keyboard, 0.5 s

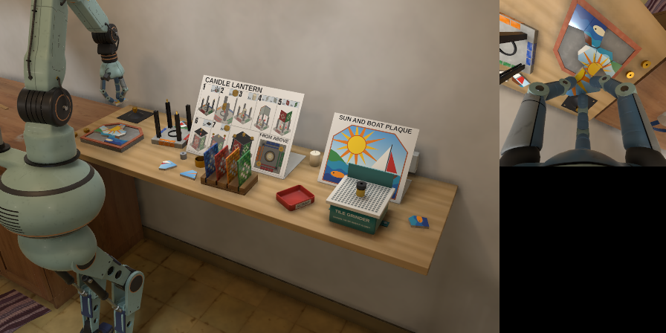R -537 677 1705, 1 100 0, -89 1 45, 25, tips 0 -20 147, 18 11 147, -19 11 147. Base. Camera 848, -1 51 86, 100 2 0

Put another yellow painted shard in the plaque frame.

> a51 f86 w45 x15
